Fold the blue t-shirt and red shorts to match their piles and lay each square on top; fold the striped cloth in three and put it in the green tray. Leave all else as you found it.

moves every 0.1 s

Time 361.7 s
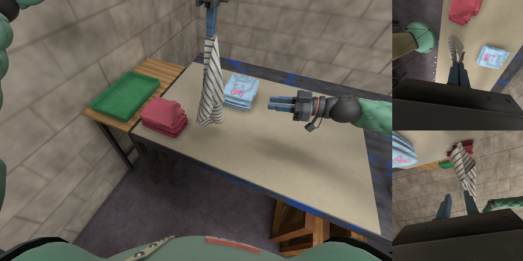C553 R567610366412526540458500409030e693561250 L510557381500600500541500591002e389524355 E500552

hold
hold
hold
hold
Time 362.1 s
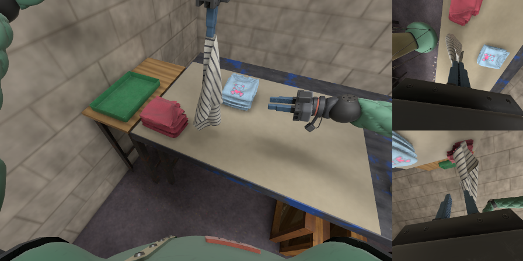C553 R567610366412526540458500409030e693561250 L510557381500600500541500591002e389524355 E500552

hold
hold
hold
hold
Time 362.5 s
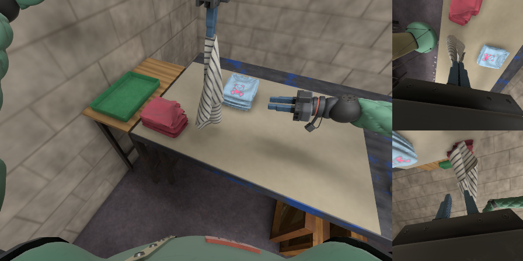C553 R567610366412526540458500409030e693561250 L510557381500600500541500591002e389524355 E500552

hold
hold
hold
hold
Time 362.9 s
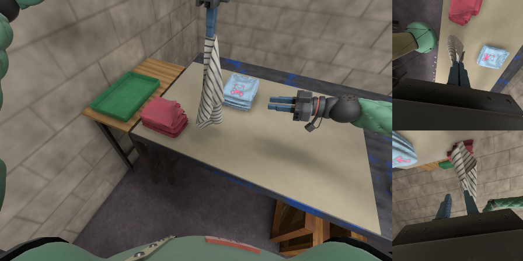C553 R567610366412526540458500409030e693561250 L510557381500600500541500591002e389524355 E500552

hold
hold
hold
hold
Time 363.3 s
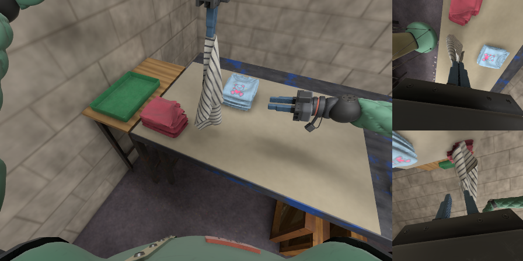C553 R567610366412526540458500409030e693561250 L510557381500600500541500591002e389524355 E500552

hold
hold
hold
hold
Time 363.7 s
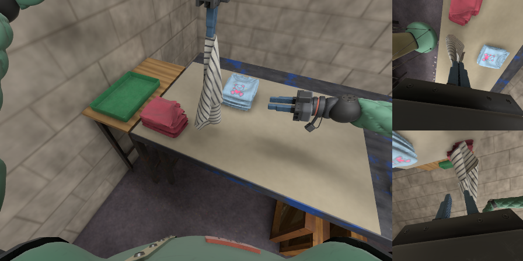C553 R567610366412526540458500409030e693561250 L510557381500600500541500591002e389524355 E500552

hold
hold
hold
hold
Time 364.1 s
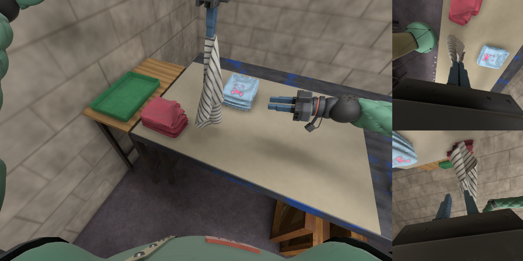C553 R567610366412526540458500409030e693561250 L510557381500600500541500591002e389524355 E500552

hold
hold
hold
hold
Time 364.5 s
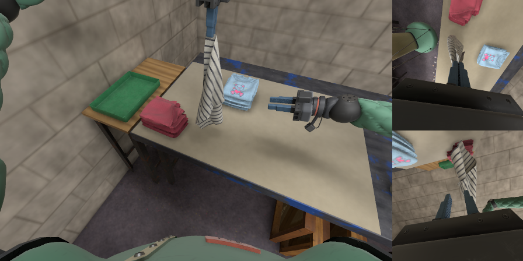C553 R567610366412526540458500409030e693561250 L510557381500600500541500591002e389524355 E500552

hold
hold
hold
hold
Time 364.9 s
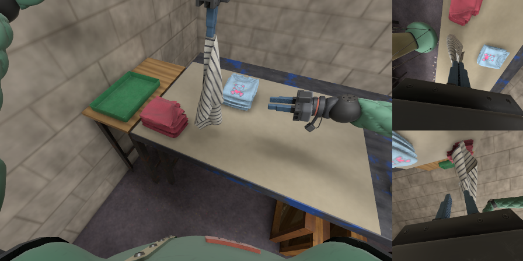C553 R567610366412526540458500409030e693561250 L510557381500600500541500591002e389524355 E500552

hold
hold
hold
hold
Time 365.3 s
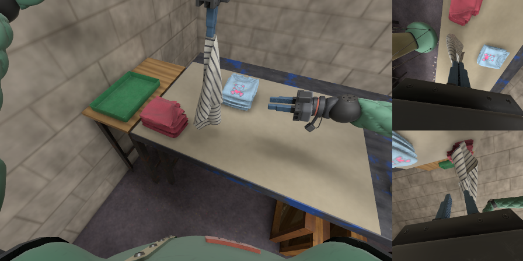C553 R567610366412526540458500409030e693561250 L510557381500600500541500591002e389524355 E500552

hold
hold
hold
hold
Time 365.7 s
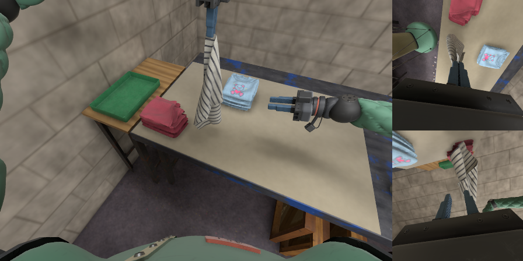C553 R567610366412526540458500409030e693561250 L510557381500600500541500591002e389524355 E500552

hold
hold
hold
hold
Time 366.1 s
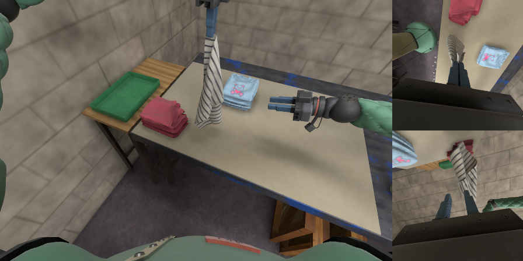C553 R567610366412526540458500409030e693561250 L510557381500600500541500591002e389524355 E500552

hold
hold
hold
hold
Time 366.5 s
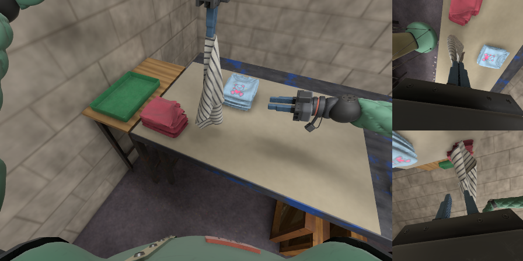C553 R567610366412526540458500409030e693561250 L510557381500600500541500591002e389524355 E500552

hold
hold
hold
hold
hold
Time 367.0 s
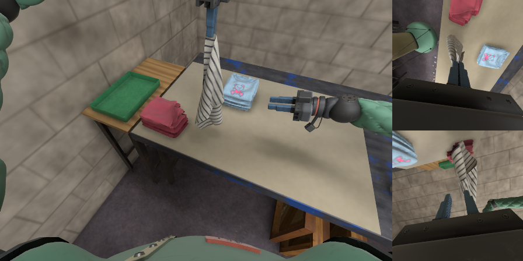C553 R567610366412526540458500409030e693561250 L510557381500600500541500591002e389524355 E500552

hold
hold
hold
hold
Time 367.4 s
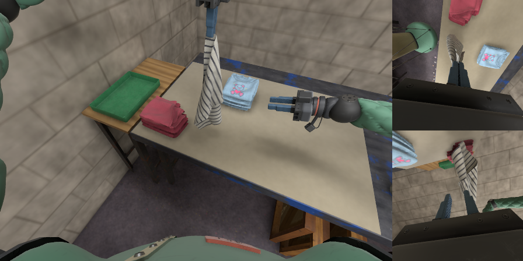C553 R567610366412526540458500409030e693561250 L510557381500600500541500591002e389524355 E500552

hold
hold
hold
hold
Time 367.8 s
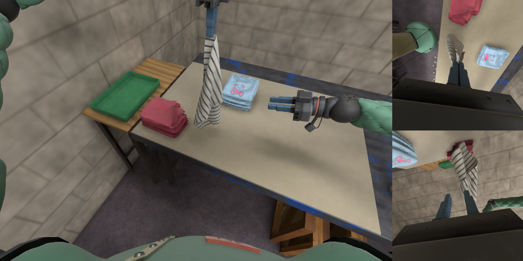C553 R567610366412526540458500409030e693561250 L510557381500600500541500591002e389524355 E500552

hold
hold
hold
hold
hold
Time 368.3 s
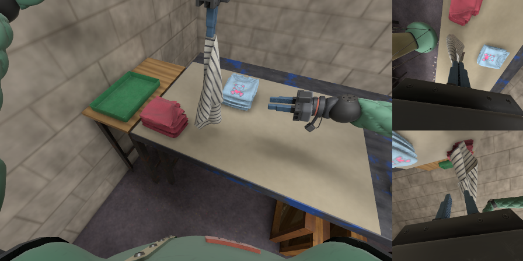C553 R567610366412526540458500409030e693561250 L510557381500600500541500591002e389524355 E500552

hold
hold
hold
hold
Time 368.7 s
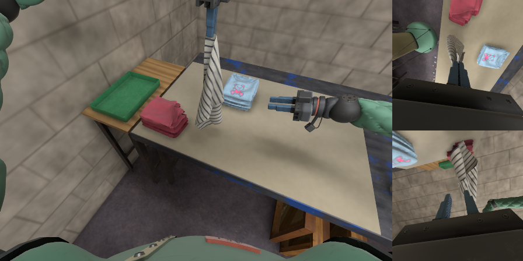C553 R567610366412526540458500409030e693561250 L510557381500600500541500591002e389524355 E500552

hold
hold
hold
hold
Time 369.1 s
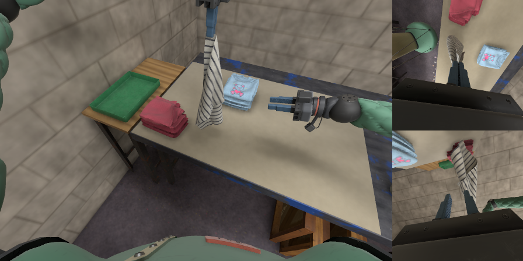C553 R567610366412526540458500409030e693561250 L510557381500600500541500591002e389524355 E500552

hold
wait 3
R498498499500499500500 L498499498500503500500
R498498499500497500500 L499499498500505500500
R498498500500497501500 L499499498500507500500
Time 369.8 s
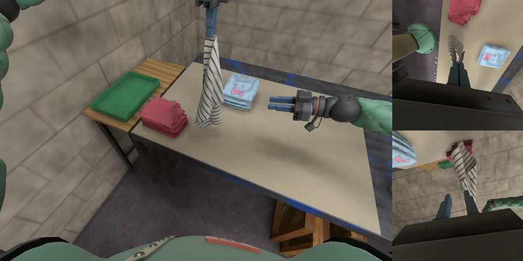C553 R567610366412526539459500409030e693561251 L510557381500600500543500590002e389525355 E500552

R497498500500496501500 L499498498500508500500
R496499500500496501500 L499498497500509500500
R496498500500496500500 L499499497500510500500e503503502
R497498500500496500500 L499499496500511499500
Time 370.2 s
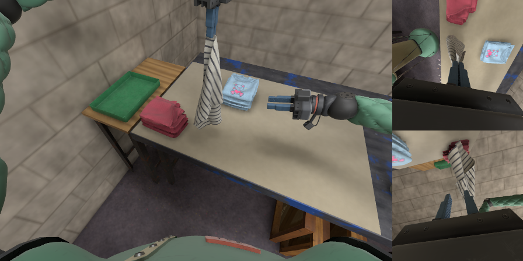C553 R566610366409524534464499407030e693563253 L510557380499600500554500584002e389525355 E500552

R496498500501495501500e497504514 L499498496500512499500
R495498500501494501500 L499498497500513500500
R494497501500494501500 L499498497500513500500
R494499501500494501500 L499499497500514500500
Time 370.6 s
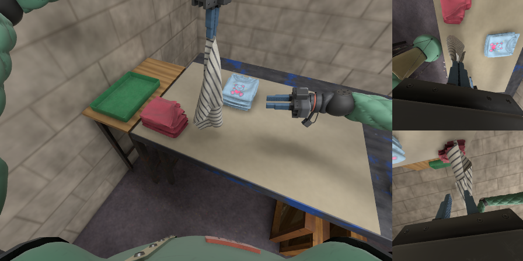C553 R564610367406523527472500404030e692564257 L511557379500600500569500572002e389527355 E500552

R493498500500494501500 L499499496500515500500
R493498500500493501500 L499498496500515500500
R492498501501493501500 L499498496500516500500
R492498501501493501500 L498498496500516500500
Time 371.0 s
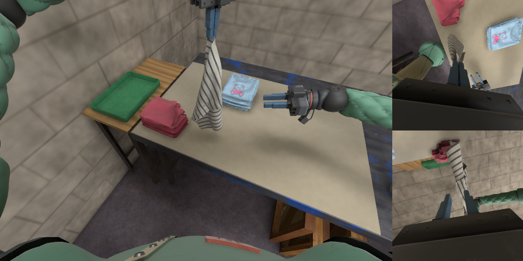C553 R562610368404522519481499402030e691567261 L511557378500600500581500558002e389528356 E500552

R491498501500493501500 L498499496500517500500e505502502
R490498501500492501500e493516519 L499499496500517500500e502492499
R490498501501492501500e492518519 L499498495500517500500e500486497
R490499501501492501500e492518520 L499498495500518499500e502491499
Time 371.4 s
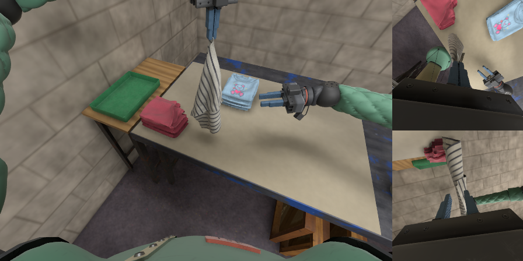C553 R558609369402520507493500400030e689571267 L511557377499600500594501534002e389525354 E500552

R490498501500493501500e491517520 L499498496500518499500
R489498501500492501500e490518521 L499499496500518500500
R489498502500492501500e490518520 L499499496500517500500
R487499500500492501500e489518521 L499499496500517500500
